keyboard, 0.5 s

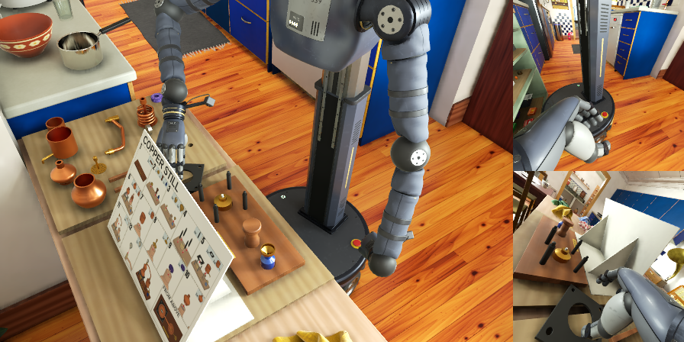R -220 890 929, 0 95 -32, 1 -32 -95, 83, tips 15 -1 125, 23 96 126, 6 99 125, -10 41 66, -21 40 59. L 404 1174 853, 55 79 29, 48 -1 -88, 37, tips 15 -21 124, 21 -72 126, 4 -73 125, -13 -73 121, -28 -75 109. Base. Camera 1758, 0 70 72, 100 0 0

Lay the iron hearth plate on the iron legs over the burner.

R> f5 s5 e1 x42 thumb 0 17 0 index 0 -18 0 middle 0 -19 0
